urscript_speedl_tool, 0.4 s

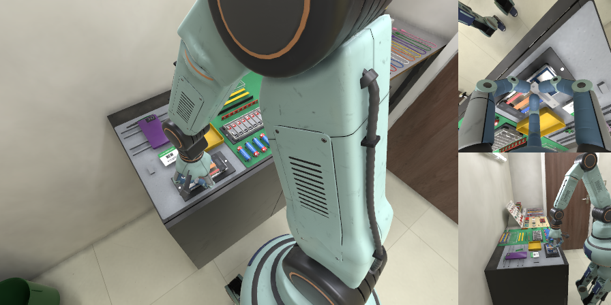R -97 600 319, -3 100 5, -80 -6 60, 15, tips 0 -16 132, 14 8 132, -13 7 132. Camera 643, 0 82 57, 100 0 0

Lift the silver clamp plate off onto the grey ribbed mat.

speedl(in_tool([-0.028, 0.180, 0.006, 0.04, 0.00, 0.02]), a=5)
rq_move(254)
set_thumb([0.000, 0.000, 0.000])
set_index([0.000, 0.000, 0.000])
set_middle([0.000, 0.000, 0.000])
